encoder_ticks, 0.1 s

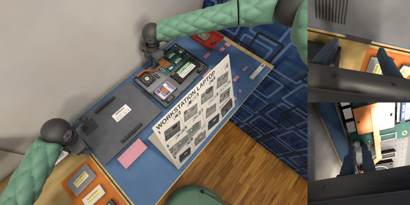R joints 82 52 -105 87 86 -68 125, 831 -410 40, 0 0 -100, -100 -1 0, 14. L joints 60 38 -76 104 66 -90 -27, 731 116 66, 0 0 -100, -100 0 0, 80. Torso joints 800. Base. Camera 401 -6 793, 31 -29 -90, -71 -70 -2
2976,2643,853,3033,3022,1276,3473,14,2733,2481,1181,3234,2796,1024,1743,80,800,0,0,2048

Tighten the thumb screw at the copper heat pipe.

2986,2651,838,3032,3028,1289,3384,14,2734,2481,1181,3236,2796,1022,1745,80,800,0,0,2048
